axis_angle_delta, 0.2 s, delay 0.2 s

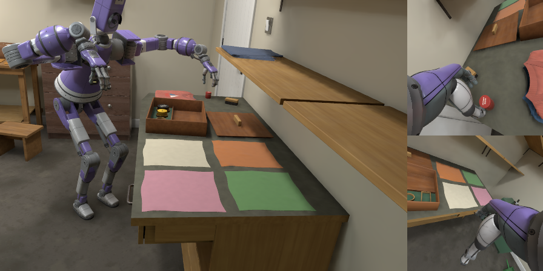R 515 -293 223, 0 0 -100, 100 0 0, 96, tips 15 -12 123, 21 106 124, 4 106 125, -13 107 122. L 425 576 98, 0 0 -100, -100 -1 0, 61, tips 15 -9 125, 24 -85 125, 7 -85 126, -10 -40 66. Base. Camera 1690 -1075 585, -56 73 -38, 77 64 9

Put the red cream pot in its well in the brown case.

right position: 0.0 0.0 0.0; thumb: 0.0 0.0 0.0; index: 0.0 0.0 0.0; middle: 0.0 0.0 0.0; ring: 0.0 0.0 0.0
left position: 0.0 0.0 -1.8; gripper: 6.1; thumb: 0.0 0.0 0.0; index: -0.1 0.0 0.0; middle: 0.0 0.1 0.0; ring: 0.0 0.0 0.0
base: 0.0 0.0 0.0
